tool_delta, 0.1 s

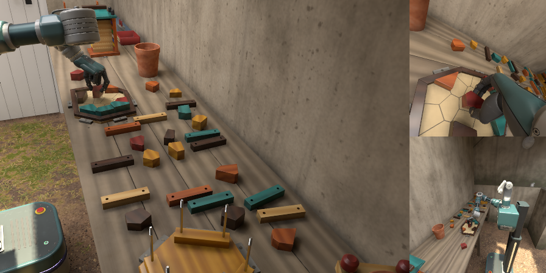R -402 562 1246, 0 100 1, 100 0 -5, 28, tips 15 23 124, 24 67 125, 6 66 125, -10 43 56, -22 41 51. Base. Camera 625, 3 52 85, 100 -5 0

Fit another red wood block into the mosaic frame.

R500500502501500500485t501512497i498494499m500495498r500500500l500500500 B500500500
